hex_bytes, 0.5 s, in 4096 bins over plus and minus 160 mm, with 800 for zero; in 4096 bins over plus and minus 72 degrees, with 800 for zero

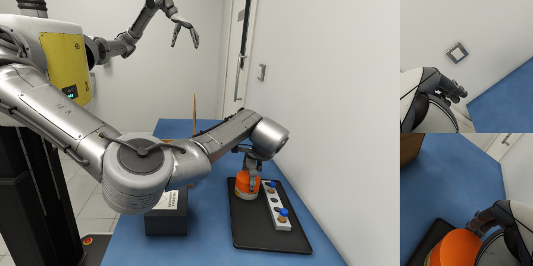R 183 419 585, 0 100 -2, 12 2 99, 72, tips 12 8 134, 26 96 135, 7 95 135, -11 44 63. L -80 16 1172, 0 100 0, -100 0 -3, 104, tips 9 10 133, 25 -112 135, 6 -113 135, -11 -113 131. Base. Camera 480, 2 40 92, 100 -4 0

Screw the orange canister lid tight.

80080E7F47FC813D377438008008008008008008008008007FF81E7E07FC801802800800800000800800800800800800800800800800800800800800800
